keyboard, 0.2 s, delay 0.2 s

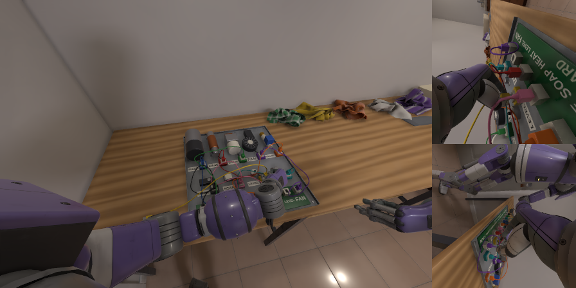R 441 433 168, -34 65 68, -90 -1 -44, 13, tips 15 27 125, 15 67 126, 6 43 74, -10 40 66. L 210 527 323, -20 69 70, -94 6 -32, 0, tips 12 -37 124, 15 -60 126, 6 -45 64, -10 -43 56. Base. Head 18 46. Camera 1414, 0 72 70, 100 0 0

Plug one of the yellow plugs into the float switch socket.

L> z10 thumb 0 3 -1 index 0 -2 0 middle 0 0 -1
